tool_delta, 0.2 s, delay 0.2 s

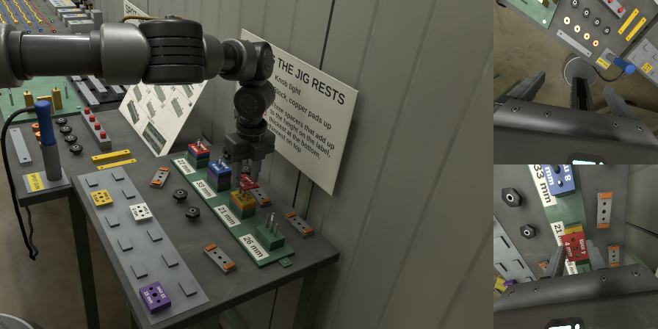R 53 576 845, 0 100 0, 84 0 54, 39. L -630 333 1095, 0 100 0, 79 0 -61, 110. Base. Camera 683, 5 53 84, 100 -10 0

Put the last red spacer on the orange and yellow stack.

R497499503499500500489 L499500500500500500500
